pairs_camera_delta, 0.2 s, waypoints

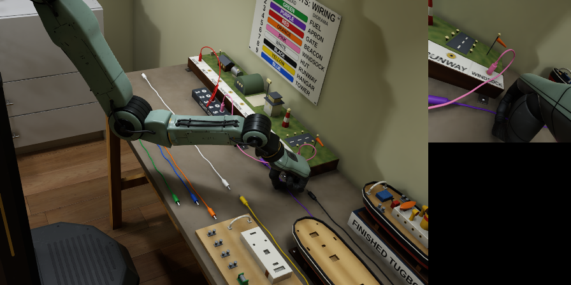R 211 135 1380, -7 79 61, 99 -2 15, 0, tips 22 48 129, 25 62 131, 8 53 82, -13 48 73. Base. Camera 916, 10 -79 -60

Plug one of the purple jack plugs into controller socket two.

position x=+2 y=+6 z=-11 rotation rx=-0.1 ry=-0.2 rz=+0.3 grip=+1 thumb thumb_x=+3 thumb_y=+19 thumb_z=-12 index index_x=+4 index_y=-17 index_z=-12 middle middle_x=+0 middle_y=+0 middle_z=-4 ring ring_x=+0 ring_y=+1 ring_z=-2 | base forward=+0 left=+0 turn_left=+0.0
